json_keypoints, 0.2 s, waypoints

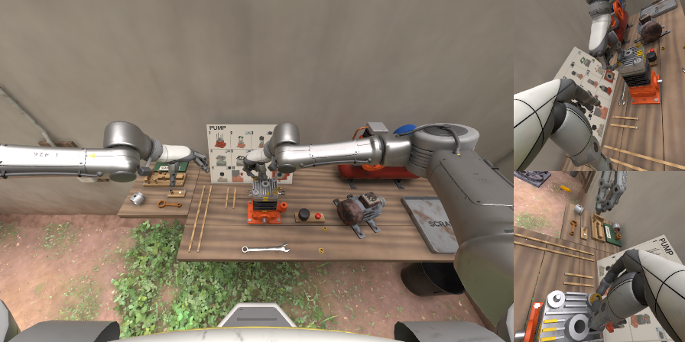R 592 3 218, -6 -8 -100, 47 88 -9, 1, tips 18 38 122, 19 65 124, 7 47 71, -11 45 63. L 549 235 279, 0 0 -100, -62 79 0, 104, tips 9 10 133, 25 -111 135, 7 -113 136, -11 -113 132. Base. Head 0 49. Camera 135 2 782, 66 0 -75, 0 -100 0
{"right": {"points": [598.7, 12.0, 337.1, 586.8, -6.4, 218.7, 596.8, 12.4, 216.6], "thumb": [17.7, 38.3, 121.8], "index": [19.1, 64.5, 124.0], "middle": [7.0, 47.4, 71.1], "ring": [-10.6, 44.9, 62.6]}, "left": {"points": [548.4, 235.2, 399.1, 510.3, 283.7, 279.1, 586.8, 186.5, 279.2], "thumb": [8.7, 10.1, 133.0], "index": [24.7, -111.2, 135.3], "middle": [6.7, -112.7, 135.6], "ring": [-11.3, -113.0, 131.6]}, "base": [0.0, 0.0, 0.000], "head": [0.001, 0.850]}

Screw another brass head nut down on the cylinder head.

{"right": {"points": [594.8, 12.1, 336.0, 580.3, -1.8, 217.3, 597.2, 9.4, 215.6], "thumb": [18.4, 51.9, 116.6], "index": [21.4, 49.9, 116.3], "middle": [7.0, 47.9, 68.1], "ring": [-10.6, 45.6, 60.6]}, "left": {"points": [547.9, 234.7, 399.7, 510.1, 283.1, 279.7, 586.2, 186.3, 279.8], "thumb": [9.2, 9.5, 133.1], "index": [24.7, -112.2, 135.2], "middle": [6.6, -112.6, 135.8], "ring": [-11.3, -113.2, 131.5]}, "base": [-0.1, 0.0, 0.000]}
